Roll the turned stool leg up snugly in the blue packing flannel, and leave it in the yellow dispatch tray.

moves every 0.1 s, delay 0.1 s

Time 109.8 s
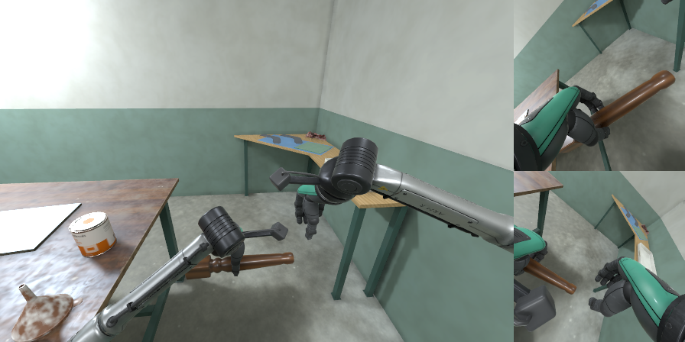C525 R530573337500600500492500600034t515522624i521571625m504571625r488572622l472574609e607551280 L488603337500600500510500400029t515478624i524434625m505433625r490457556l478458551e424589269 E495520

B526500501
B525500501
B524500500
B522500500
B521500500
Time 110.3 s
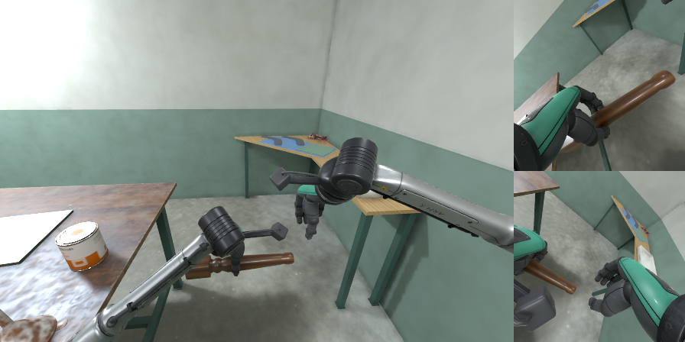C525 R530573337500600501492499600034t515522624i521571625m504571625r488572622l472574609e607551280 L488603337500600500510500400029t515478624i524434625m505433625r490457556l478458551e424589269 E495520

B519500500
B518500500
B516500500
B515500500
B513500500
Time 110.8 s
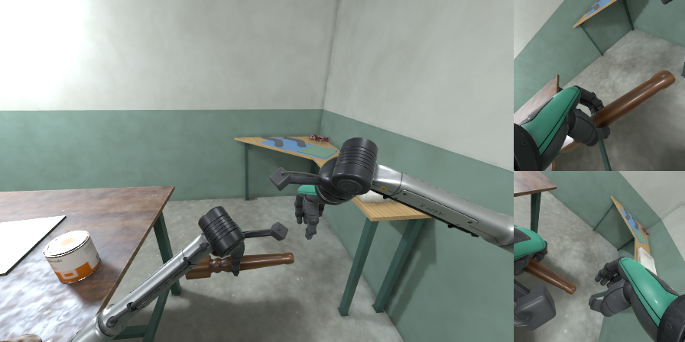C525 R530573337500600501492499600034t515522624i521571625m504571625r488572622l472574609e607551280 L488603337500600500510500400029t515478624i524434625m505433625r490457556l478458551e424589269 E495520

B512500500
B510500500
B508500500
B507500500
B506500500
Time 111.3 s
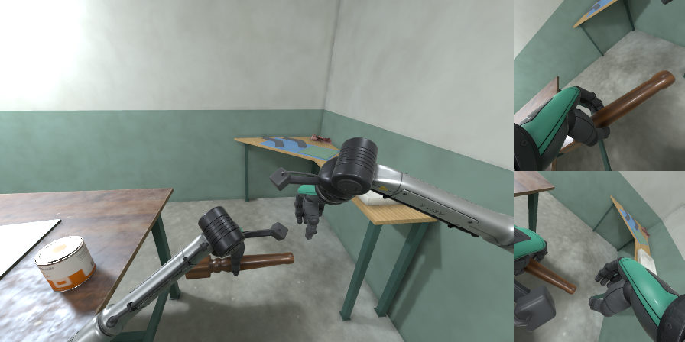C525 R530573337500600500492500600034t515522624i521571625m504571625r488572622l472574609e607551280 L488603337500600500510500400029t515478624i524434625m505433625r490457556l478458551e424589269 E495520

B504500500
hold
hold
B501500500
B503500500
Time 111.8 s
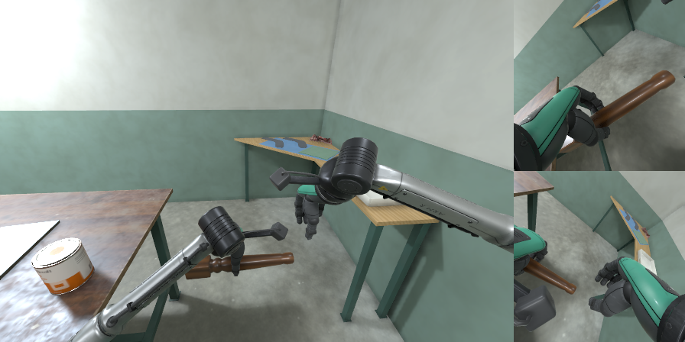C525 R530573337500600500492500600034t515522624i521571625m504571625r488572622l472574609e607551280 L488603337500600500510500400029t515478624i524434625m505433625r490457556l478458551e424589269 E495520

B505500500
Lt501472491i498516495 B506500500
B507500500
B509500500
B511500500
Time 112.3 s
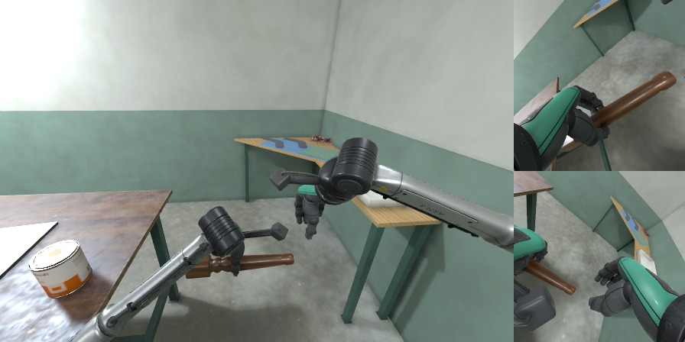C525 R530573337500600501492499600034t515522624i521571625m504571625r488572622l472574609e607551280 L488603337500600500510500400029t514478624i524434625m505432625r490457556l478458551e424589269 E495520

B512500500
B514500500
B515500500
B517500500
B518500500
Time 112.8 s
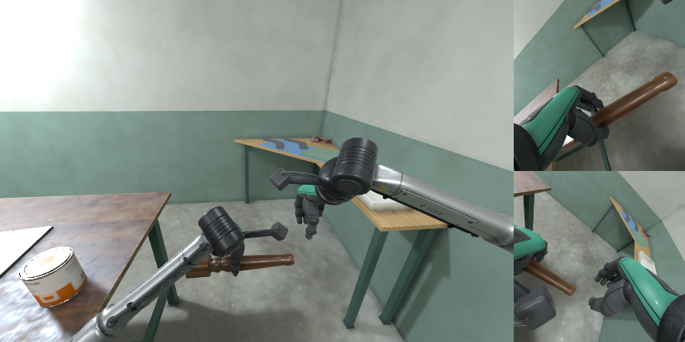C525 R530573337500600501492499600034t515522624i521571625m504571625r488572622l472574609e607551280 L488603337500600500510500400029t514478624i524434625m505432625r490457556l478458551e424589269 E495520

Lt504472492m500513495 B520500500
B521500500
B523500500
B524500500
B526500500
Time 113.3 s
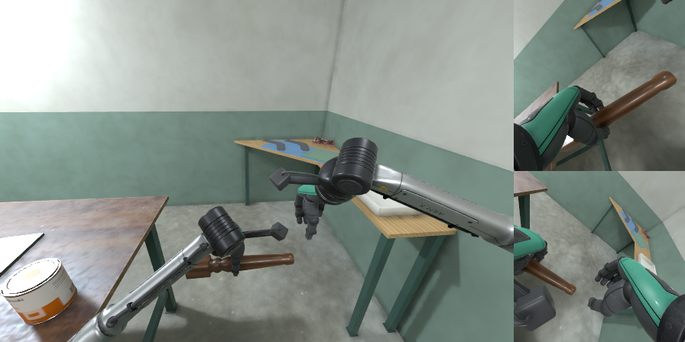C524 R530573337500600501492499600034t515522624i521571625m504571625r488572622l472574609e607551280 L488603337500600500510500400029t515478624i524434625m506433625r490457556l478458551e424589269 E495520

B527500500
B528500500
B529500500
B531500500
B532500500
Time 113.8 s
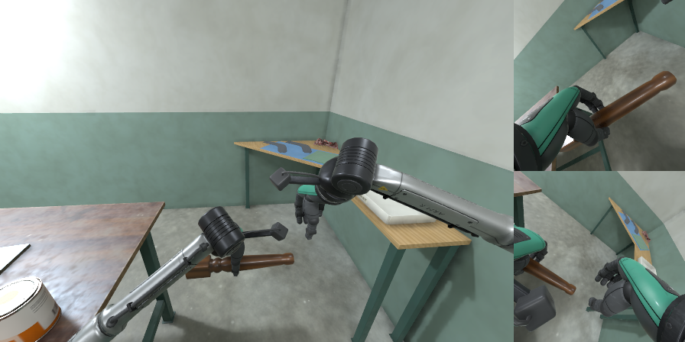C524 R530573337500600501492499600034t515522624i521571625m504571625r488572622l472574609e607551280 L488603337500600500510500400029t515478624i524434625m506433625r490457556l478458551e424589269 E495520

B533500500
B534500500
B535500500
B536500499
B537500499
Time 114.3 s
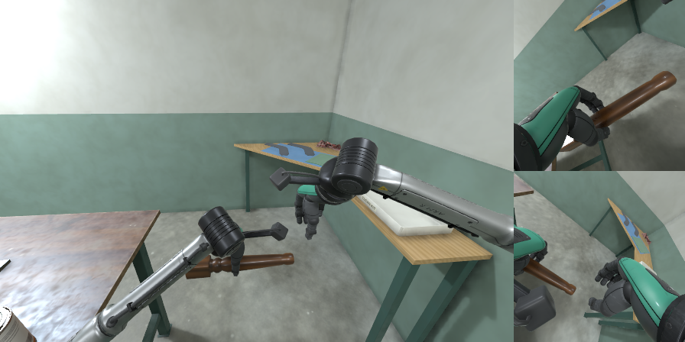C524 R530573337500600501492499600034t515522624i521571625m504571625r488572622l472574609e607551280 L488603337500600500510500400029t515478624i524434625m506433625r490457556l478458551e424589269 E495520

B538500500
B538500500
B539500500
B540500500
B541500500
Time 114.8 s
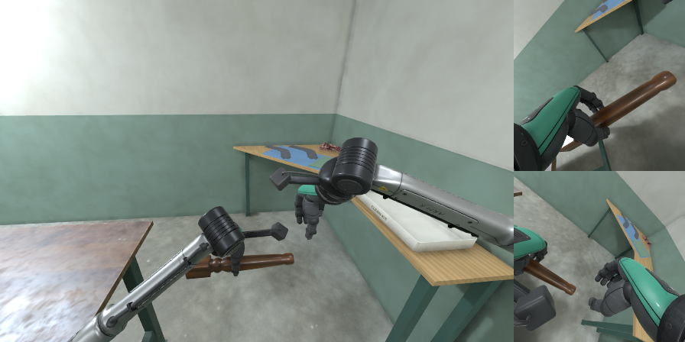C525 R530573337500600501492499600034t515522624i521571625m504571625r488572622l472574609e607551280 L488603337500600500510500400029t515478624i524434625m506433625r490457556l478458551e424589269 E495520

B542500500
B543500500
B543500500
B543500500
B544500500
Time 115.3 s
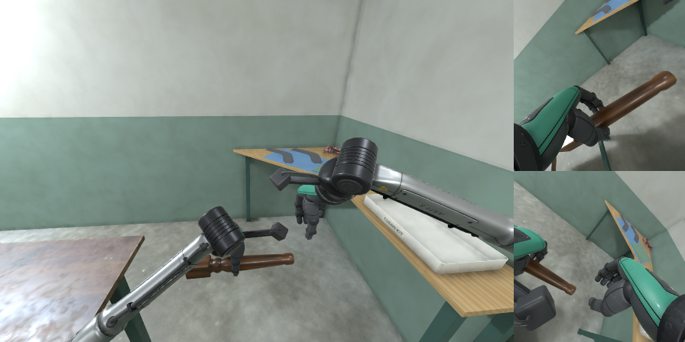C525 R530573337500600501492499600034t515522624i521571625m504571625r488572622l472574609e607551280 L488603337500600500510500400029t515478624i524434625m506433625r490457556l478458551e424589269 E495520

B544500500
B544500500
B545500500
Lt504472491 B545500499
B545500499
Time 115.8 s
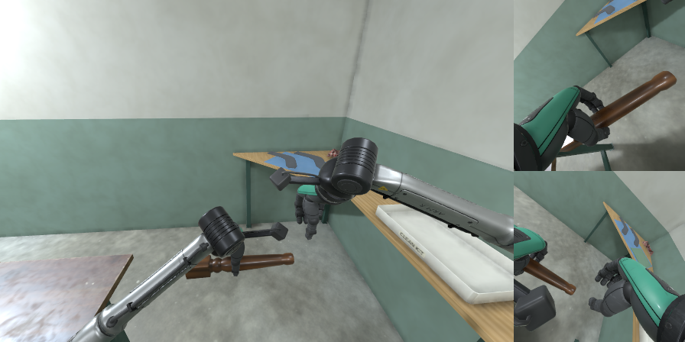C524 R530573337500600501492499600034t515522624i521571625m504571625r488572622l472574609e607551280 L488603337500600500510500400029t515478624i524434625m506433625r490457556l478458551e424589269 E495520

B545500500
B546500500
B545500500
B545500500
B545500500
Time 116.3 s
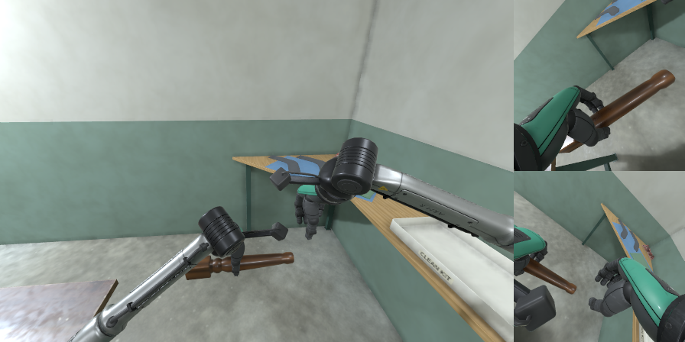C525 R530573337500600501492499600034t515522624i521571625m504571625r488572622l472574609e607551280 L488603337500600500510500400029t516478624i524434625m506433625r490457556l478458551e424589269 E495520

B545500500
B545500500
B545500500
B544500500
B543500500
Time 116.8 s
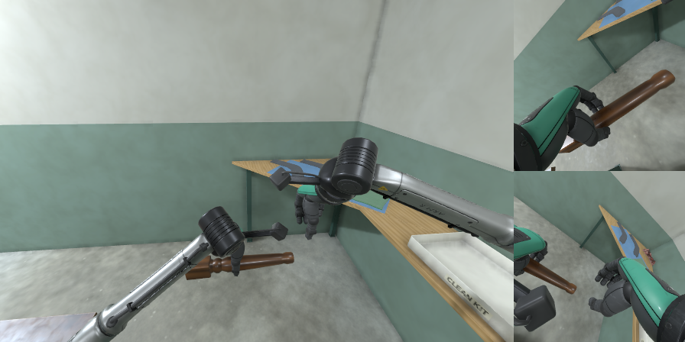C525 R530573337500600501492499600034t515522624i521571625m504571625r488572622l472574609e607551280 L488603337500600500510500400029t516478624i524434625m506433625r490457556l478458551e424589269 E495520

B543500500
B543500500
B542500500
B541500500
B540500499
